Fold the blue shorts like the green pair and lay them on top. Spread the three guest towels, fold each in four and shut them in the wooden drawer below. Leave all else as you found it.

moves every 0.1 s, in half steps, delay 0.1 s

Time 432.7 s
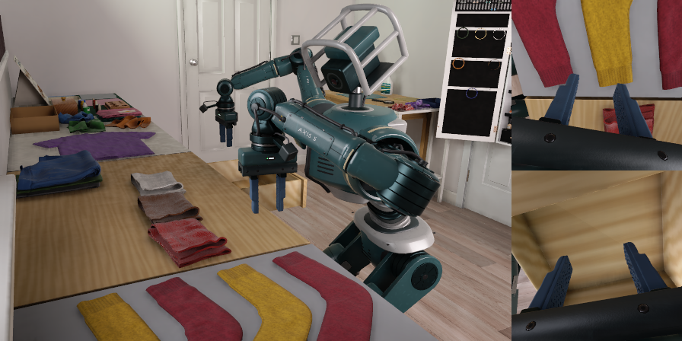C517 R468614687500600500460500592061e541535686 L504593472500600500403500477041e564568437

R434496447497502501500e436502484
R435496445497502501500e435502479
R436496444497500501500e434502476
R435496443497500501500e434500469
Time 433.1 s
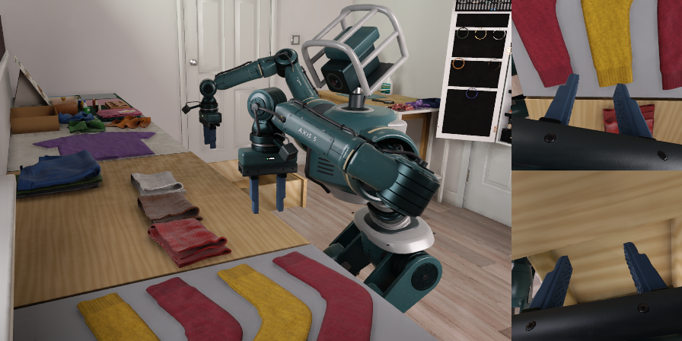C517 R454613675501600498461502592061e526536683 L504593472500600500403500477041e564568437

R435496443496502499500e433500463
R436496444e437510468
R440498446497500501500e441518473
R441500447497500501500e444522475
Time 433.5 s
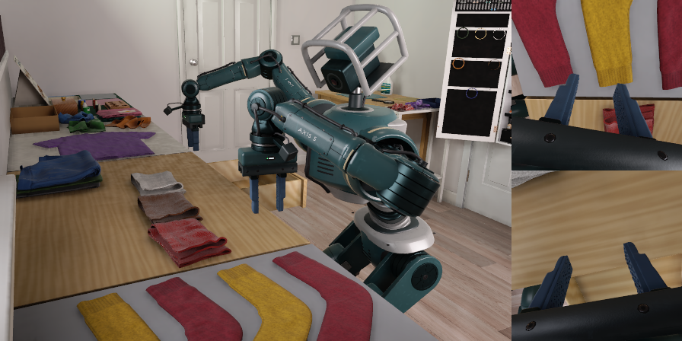C517 R440612662502600496462504592061e512537675 L504593472500600500403500477041e564568437

R445500452497502501500e448526478
R449500457497502501500e452528478
R453500462e455524473
R457500464497500501500e459520471
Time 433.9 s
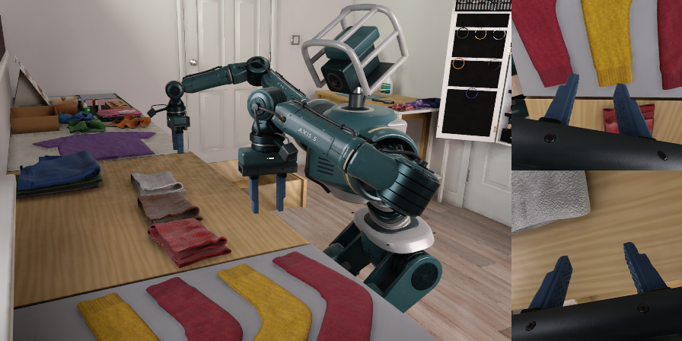C517 R428611652502600494463506593061e500542670 L504593472500600500403500477041e564568437

R460504466496500499500e461524472
R463508469e463520469
R464510471498500499500e466522468
R464510471e468526469
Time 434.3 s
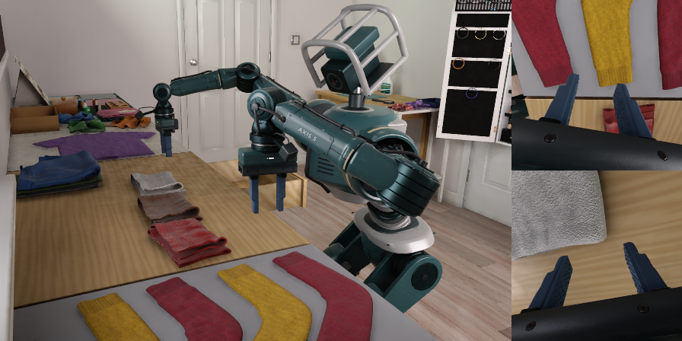C517 R419612645503600492463508593061e491547663 L504593472500600500403500477041e564568437

R467514474497500501500e469530475
R470516476
R473516480498500499500
R476516482
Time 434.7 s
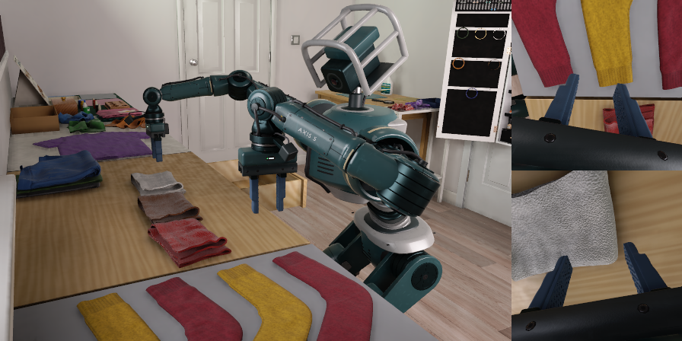C517 R412615640503600491463510592061e485553656 L504593472500600500403500478041e564568437

R485510490
R495504497
R500500500499500502500
R500500500
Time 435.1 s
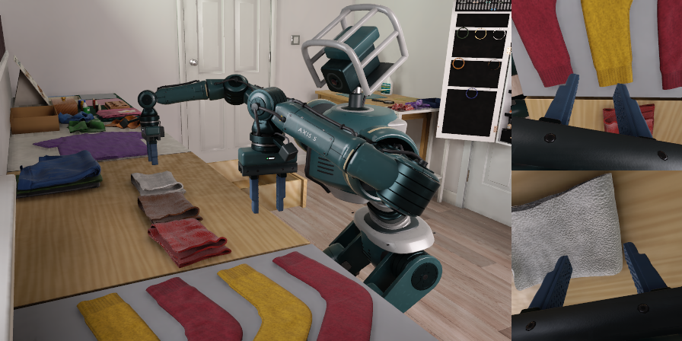C517 R410617638504599491463510592061e481556652 L504593472500600500403500477041e564568437

R499500502
R496508499
R494520498500498500500
R494524498498498499500
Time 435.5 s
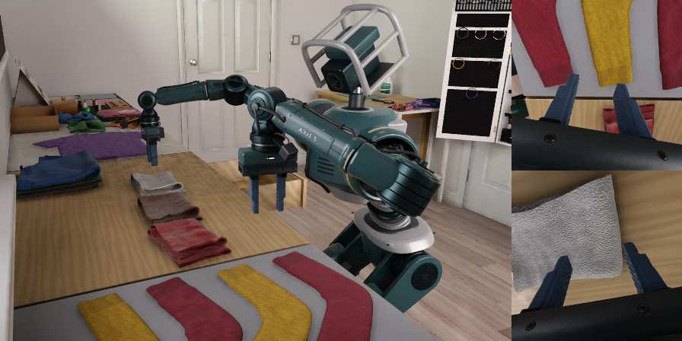C517 R409618638503599490463510592061e481556652 L504593472500600500403500477041e564568437

R494526498498498499500
R494524498e494506487
R496522499499498502500e495500489
R497512501e499498494
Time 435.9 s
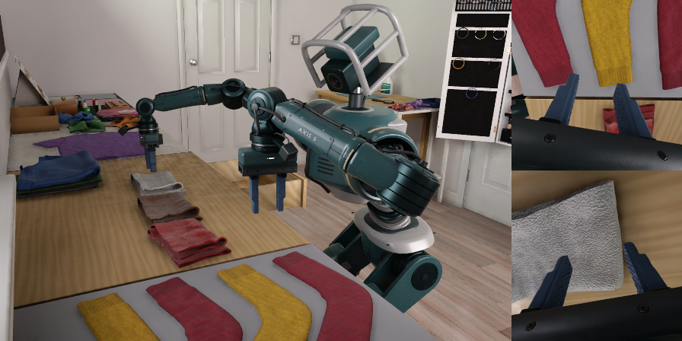C517 R408624637504599490462511592061e479559650 L504593472500600500403500477041e564568437

hold
hold
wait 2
R502502501
R502504501
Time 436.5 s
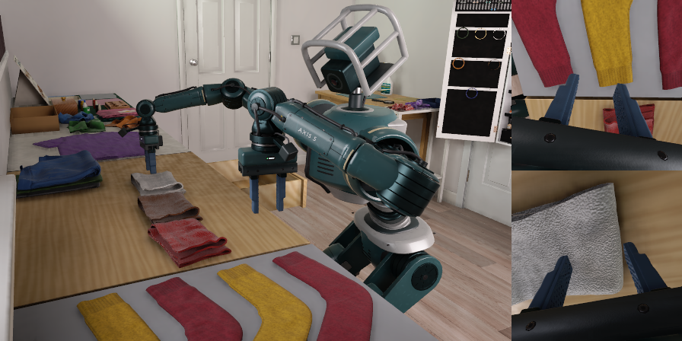C517 R407625637503599489461511591061e479559649 L504593472500600500403500477041e564568437

R500508500
R501510498
hold
hold
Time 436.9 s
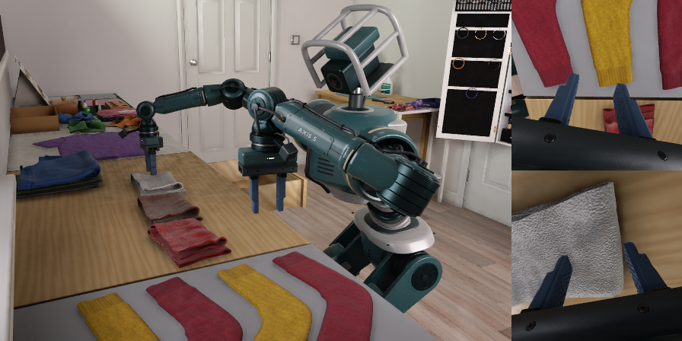C517 R408627637503599489461511592061e479559649 L504593472500600500403500477041e564568437

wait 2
R500502500
R500506500
R502508501
R500508500
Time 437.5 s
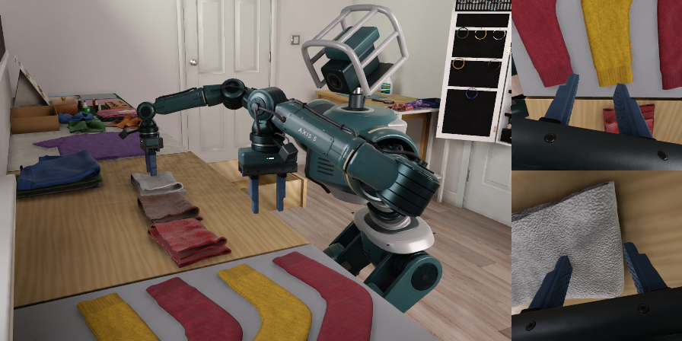C517 R408627637503599489461511592061e479560650 L504593472500600500403500477041e564568437

R501506498
R501506498502500501500
R500506500
R500508500
